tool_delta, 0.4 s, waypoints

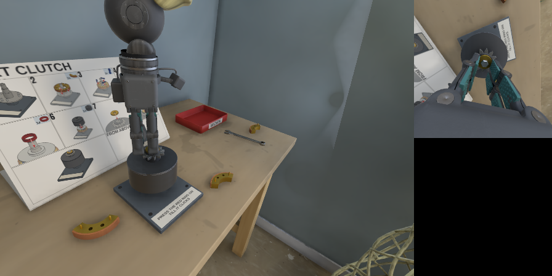R -111 227 354, 0 100 0, 27 0 -96, 25. Camera 375, 5 50 86, 100 -10 0

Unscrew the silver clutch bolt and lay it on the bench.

R505490500500500610500
